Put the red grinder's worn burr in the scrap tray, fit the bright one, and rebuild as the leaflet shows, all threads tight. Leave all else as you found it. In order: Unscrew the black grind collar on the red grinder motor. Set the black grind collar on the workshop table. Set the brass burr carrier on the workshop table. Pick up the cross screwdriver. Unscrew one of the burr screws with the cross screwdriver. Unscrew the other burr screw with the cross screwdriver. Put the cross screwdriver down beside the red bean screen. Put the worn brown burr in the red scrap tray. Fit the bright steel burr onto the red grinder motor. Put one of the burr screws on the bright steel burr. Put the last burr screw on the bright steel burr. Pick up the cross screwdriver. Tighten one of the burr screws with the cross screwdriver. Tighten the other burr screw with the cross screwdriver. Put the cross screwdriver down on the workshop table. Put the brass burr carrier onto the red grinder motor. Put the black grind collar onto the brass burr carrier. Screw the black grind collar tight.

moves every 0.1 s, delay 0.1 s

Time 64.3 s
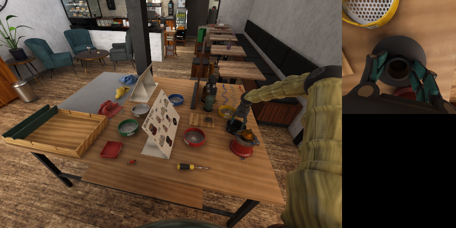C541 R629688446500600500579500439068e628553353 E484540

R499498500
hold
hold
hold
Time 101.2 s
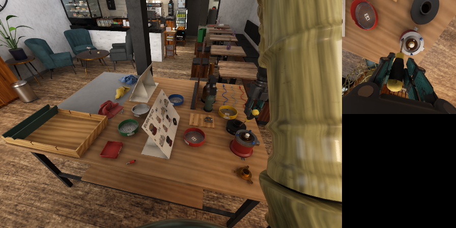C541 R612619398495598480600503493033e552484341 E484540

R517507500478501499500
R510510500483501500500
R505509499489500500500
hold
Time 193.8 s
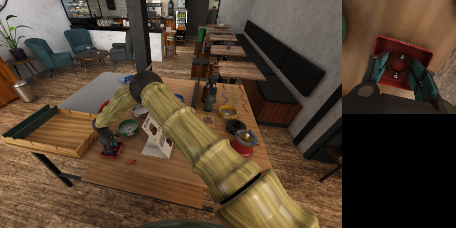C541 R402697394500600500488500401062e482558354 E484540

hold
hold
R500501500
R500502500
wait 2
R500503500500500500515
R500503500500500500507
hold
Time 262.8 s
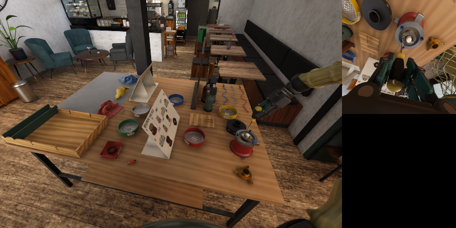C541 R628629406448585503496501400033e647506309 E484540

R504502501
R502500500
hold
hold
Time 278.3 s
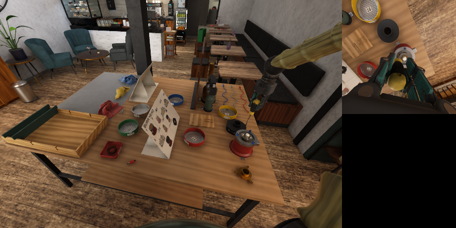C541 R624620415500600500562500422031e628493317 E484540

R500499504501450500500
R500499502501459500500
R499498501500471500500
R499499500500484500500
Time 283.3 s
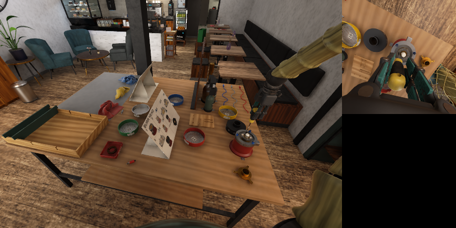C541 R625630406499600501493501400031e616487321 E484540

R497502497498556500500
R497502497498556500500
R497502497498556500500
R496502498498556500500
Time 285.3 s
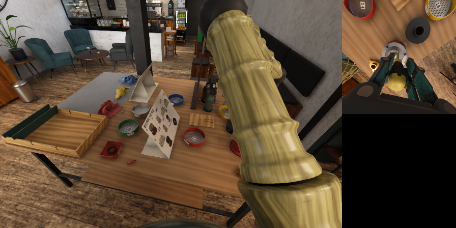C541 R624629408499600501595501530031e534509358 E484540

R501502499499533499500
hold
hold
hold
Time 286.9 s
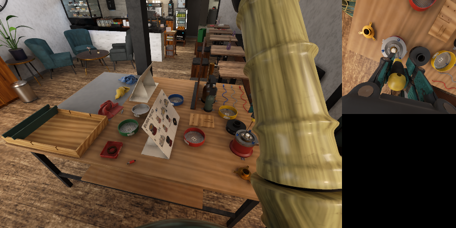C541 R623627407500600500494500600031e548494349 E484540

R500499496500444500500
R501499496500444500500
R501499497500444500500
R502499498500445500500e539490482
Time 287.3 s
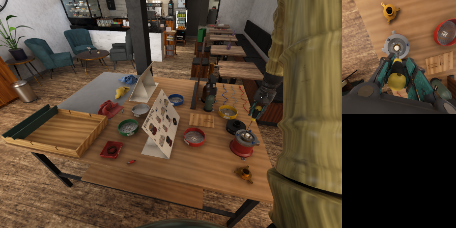C541 R623628406500600500428500570031e566485341 E484540

R502499498500445500500
R502499499500445500500
R503499499500444500500
R503499499501445500500
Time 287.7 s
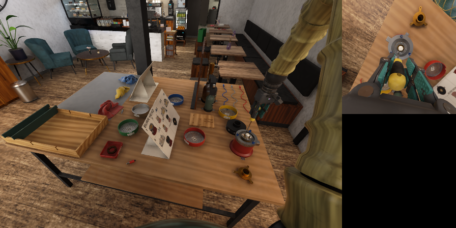C541 R624628405500600500402500483031e584481333 E484540

R502499500501445500500
R502499501500444500500
R502499502500444499500e540508485
R501500503501445500500
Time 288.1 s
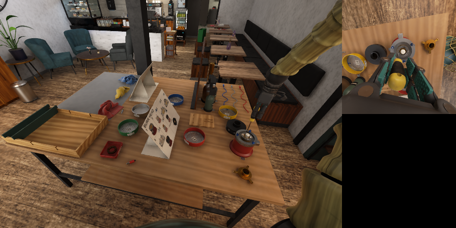C541 R625628405500600500439499421031e603482325 E484540

R500500503500445500500
R500500502500444500500
R500499503501444500500
R499499503501445500500
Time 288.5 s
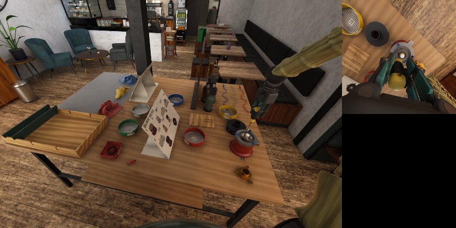C541 R626628407500600500529500404031e621488318 E484540

R498499502500445500500
R497499502500445499500
R497500502500445499500
R496500501500448500500
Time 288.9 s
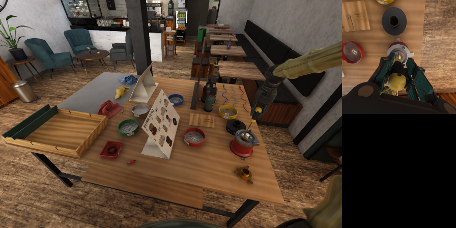C541 R625628408500600500586500448031e637498312 E484540

R497501500500467500500
R499502500
R498504500
R497505499500500500500
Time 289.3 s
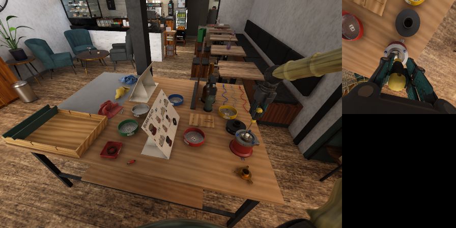C541 R624629408500600500600500496031e644505310 E484540

hold
hold
hold
hold
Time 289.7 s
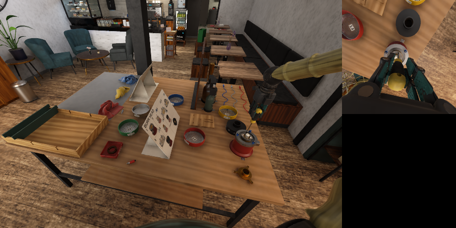C541 R624630408501600500600499496031e645505310 E484540

R501502499500524500500
R501502498500547500500
R500502497500556499500
R499502497499556499500
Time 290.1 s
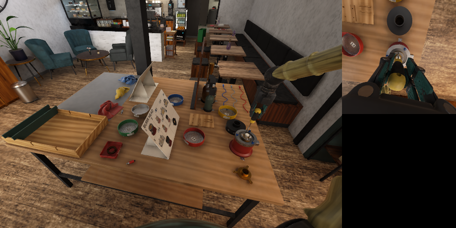C541 R624630408498600500589502454031e640501312 E484540

R500502496499557499500
R501502496498557500500
R501502497498557500500
R500502497498556500500
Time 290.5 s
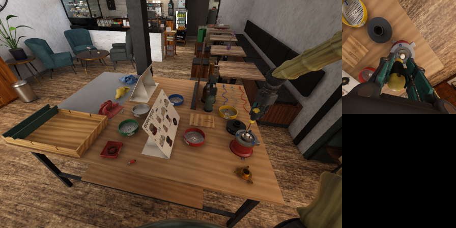C541 R625630407499600501524501403031e625491318 E484540

R499502496498556499500
R498502496498556499500
R497502496498556499500
R497502497498556500500
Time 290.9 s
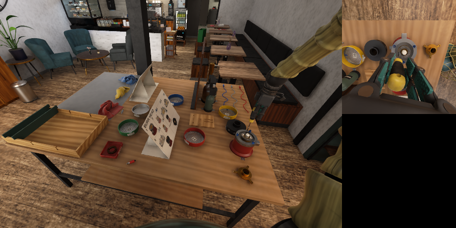C541 R625630406499600502443501418031e608485324 E484540

R497502497498556500500
R496502498498557501500
R496502499498556501500
R496502500498556500500
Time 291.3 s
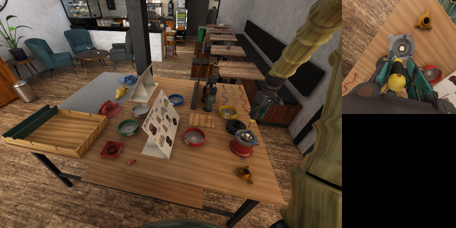C541 R624630405499600502401500488031e590482332 E484540

R496502500498556500500e449510525
R495502501498556500500
R496502502498557500500
R497502502498556500500
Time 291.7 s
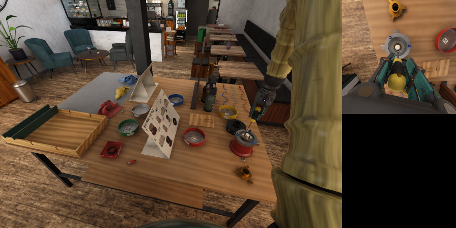C541 R623630406499600502418499558031e571485340 E484540

R498502502498556501500
R498502503498556500500
R499502503498556500500
R499502503499556500500e460529521
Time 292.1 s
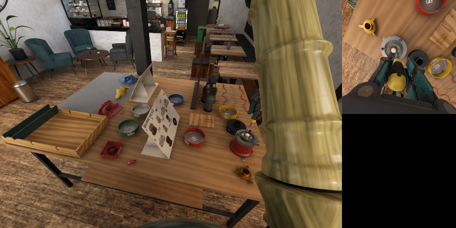C541 R623630407499600501489499599031e554492348 E484540

R501502502499557500500
R501502501499557499500
R502502501499556499500
R502502500499556500500e473531515
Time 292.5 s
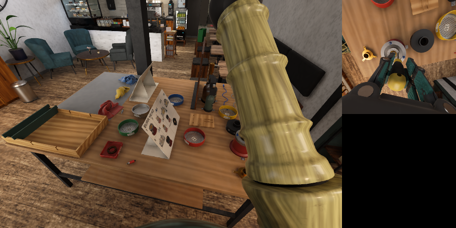C541 R623630408499600501567500574031e539503355 E484540

R502502499499556500500
R502502500499552500500
R501502500499533499500
hold
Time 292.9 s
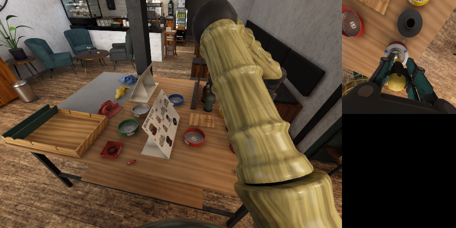C541 R625630408499600501600501495031e531514360 E484540

R499502499
R499502499500500500500
hold
hold
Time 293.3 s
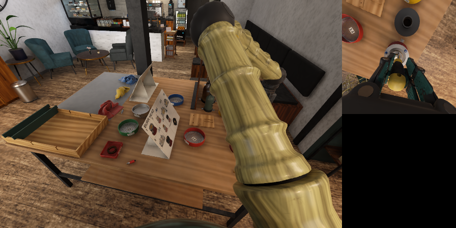C541 R625630408500600501600500491031e529515361 E484540

R499498500
R499494500499496500500
R498492500499476500500e503490495
R496494500500455500500e510480491
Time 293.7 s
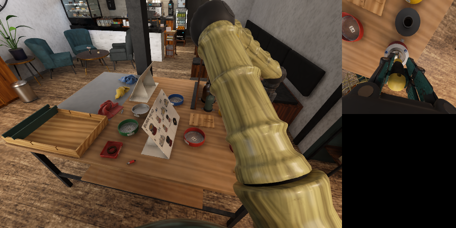C541 R625628408500600500600500497031e529515360 E484540

R495497499501446500500e517474488
R496498498500444500500e521473487
R497499497500444500500e524473486
R497499497500444500500
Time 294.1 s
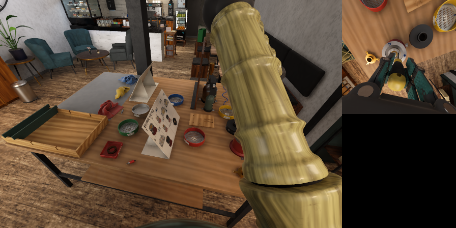C541 R623628408500600500571500571031e536505356 E484540

R498499497500444500500
R498499496500445500500
R499499496500445500500e534477483
R500499496500444500500e535480483
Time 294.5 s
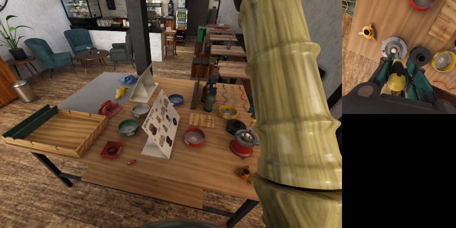C541 R622628407500600500495500600031e549494349 E484540

R500499497500444500500
R501499497500445500500
R502499497500444500500
R502499497500444500500
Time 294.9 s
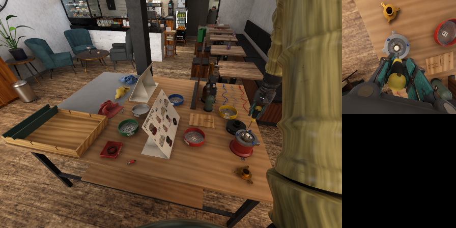C541 R623628405500600500422500562031e565485341 E484540

R503499498500445500500
R503499499500445500500e541495482
R502499500500445500500
R502499500501444500500
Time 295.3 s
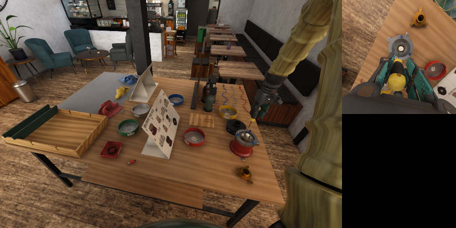C541 R624628405500600499400500493031e584482333 E484540

R503499501501445500500
R503499501500445500500
R502500502500444500500
R500500503500444500500e539510484
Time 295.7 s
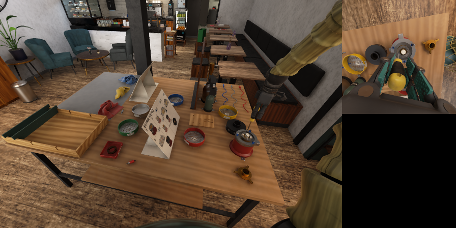C541 R625628406500600500447500415031e603483325 E484540

R500499503500445500500
R499499502500445500500
R499499502501444500500
R499500503501445500500
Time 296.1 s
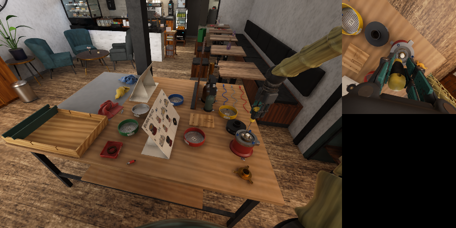C541 R626628407500600499529499404031e621488319 E484540

R498500503500445500500
R496500502500445500500
R496499501500444500500
R496499500500448500500
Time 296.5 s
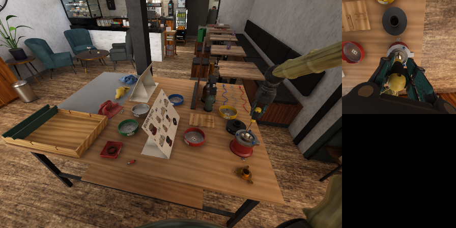C541 R625629408500600500591500458031e637498312 E484540

R497501500500468500500
R498503500500489500500
R498504500
R498504500
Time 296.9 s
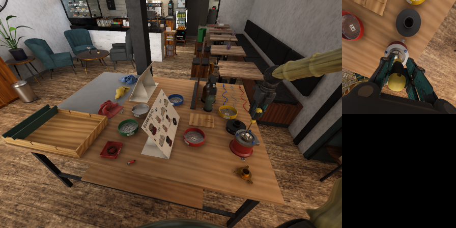C541 R624630408500600500600500496031e644505310 E484540

R499503499
R499502499500500500500
hold
R500502499500500500500
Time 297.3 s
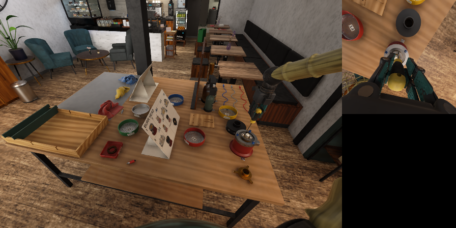C541 R624630409500600500600500496031e645505311 E484540

R500502499
hold
R500502499500504500500
R501502499500524500500
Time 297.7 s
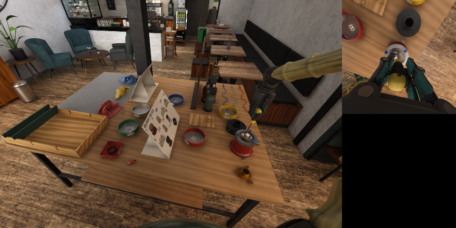C541 R624630409500600500600500496031e645505311 E484540

R502502499500545500500
R502502498500555500500
R501502498499556500500
R501502497499557500500
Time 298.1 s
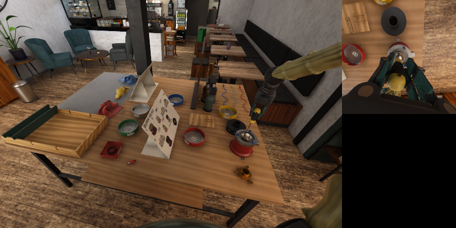C541 R625630408499600501577501436031e636498314 E484540

R501502496499557500500
R501502496499557499500
R500502496498557499500
R499502496498557499500
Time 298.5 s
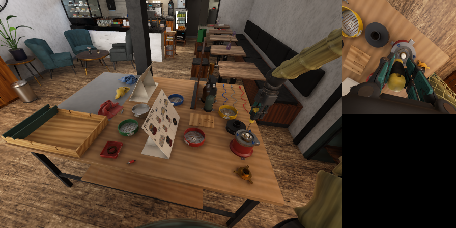C541 R625630407499600501514501401031e621489319 E484540

R499501495498556499500
R498501496498556500500
R497501496498557500500
R496501497498556500500
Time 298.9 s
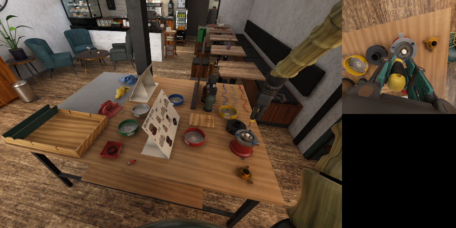C541 R625630406499600501427500431031e603484326 E484540

R495501497498556500500
R495501498498556500500
R496501499498556500500
R496501500499556501500
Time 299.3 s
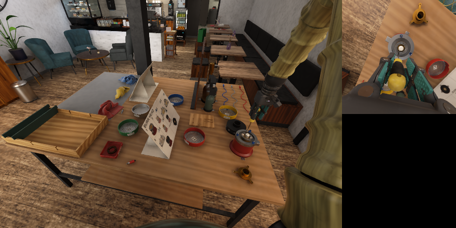C541 R624630405500600501400500498031e585482334 E484540

R496502501499556500500
R496502502498557500500
R496502503498556500500e451519524
R497502503498556500500e452522524
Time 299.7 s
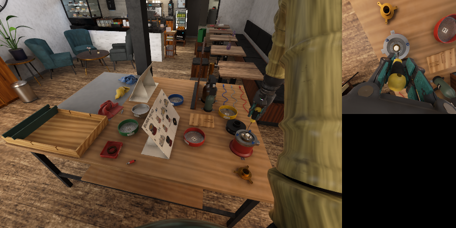C541 R623630406499600501441498581031e567486342 E484540

R498502503498556500500
R500502503499556500500
R501502502499556500500
R501502502498556500500e463531520
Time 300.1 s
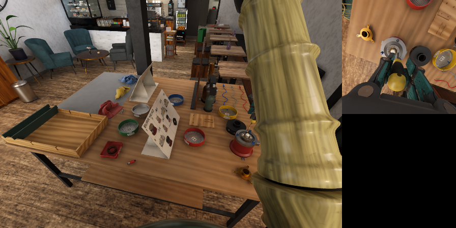C541 R623630407499600501521499598031e550494350 E484540

R501502502498556500500
R501502502499556500500
R503502500499556500500
R504502499499556500500e477531514
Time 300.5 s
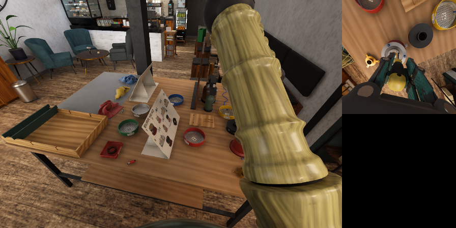C541 R623630408500600501587500549031e536506356 E484540

R503502500499552500500e479530513
R501502501499533499500
hold
hold
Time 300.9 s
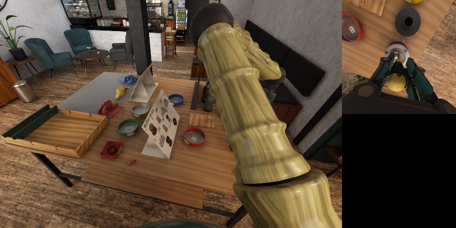C541 R625630409500600500600500491031e529516361 E484540

hold
R500498499500500500500
R499494499500496500500
R498492499500476500500
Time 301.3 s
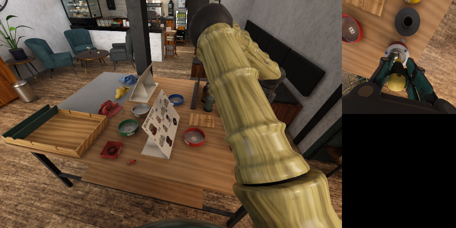C541 R624630408500600500600500491031e528516361 E484540

R496493499500455500500
R496496498500446500500e517475488
R497499498500445500500e519476488
R497500498500444500500
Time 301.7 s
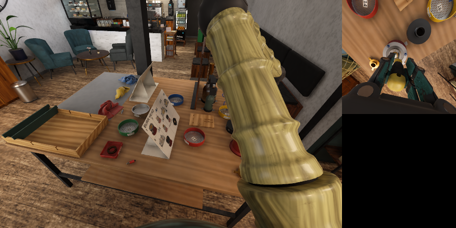C541 R623628408500600500584500554031e533508357 E484540

R497499497500444500500
R498499495500444500500e530474484
R499498495500444500500e532476484
R499499496500444500500e535477483
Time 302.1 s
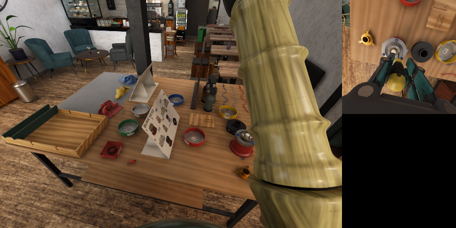C541 R622628407500600500515500599031e545496351 E484540

R500499497500444500500e538479482
R501499497500445500500
R502499497500445500500
R502499497500444500500e542487482
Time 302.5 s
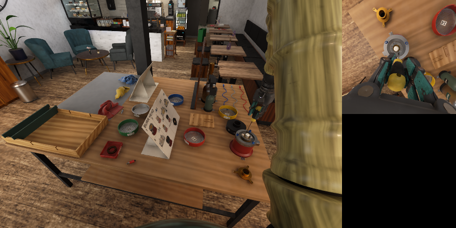C541 R623628405500600500436500577031e561487343 E484540

R503499498500444500500
R503499499500445500500
R503499499500445500500
R503499500500444500500
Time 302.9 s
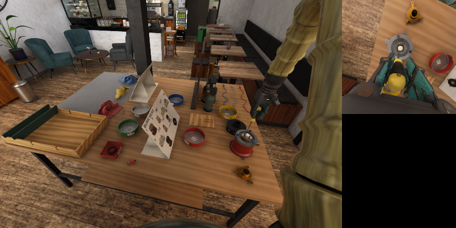C541 R624629405500600500400500504031e580482335 E484540

R502499501500444500500e542501482
R502499502500445500500
R502500502500445500500
R501499502501444500500
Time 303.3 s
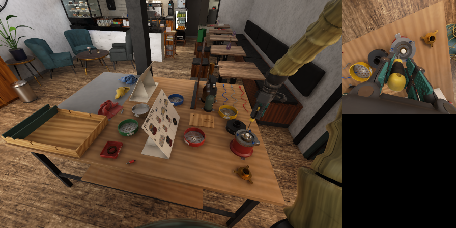C541 R625628406500600499431500428031e598482327 E484540

R500499502501445500500e540510484
R500500503500445500500
R499500503500444500500
R498500503500444500500
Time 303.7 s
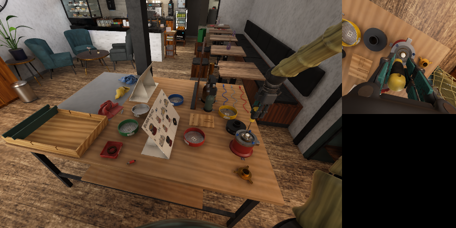C541 R626629407500600500498500400031e616487321 E484540

R498499502500445500500
R497499502500445500500
R496499502500444500500
R496499501501445500500
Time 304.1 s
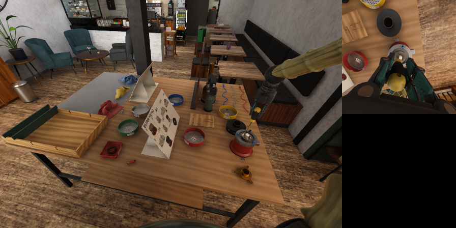C541 R625629408500600500580500440031e633496314 E484540

R496500500501448500500
R497501500500468500500
R498503500500489500500
R498504500
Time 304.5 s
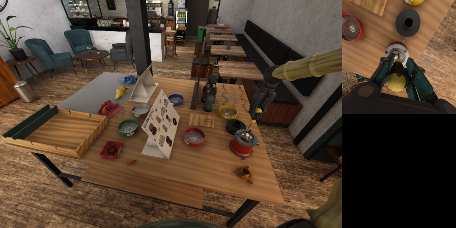C541 R623630408500600500600500496031e644505310 E484540

R498505499
R498504499500500499500
R499502499
hold
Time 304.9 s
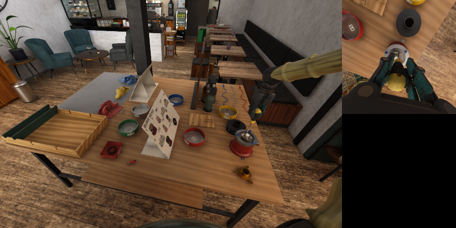C541 R623631409500600500600500496031e644505311 E484540

hold
R502502499500523501500
R502502499500545500500
R502502499500554500500
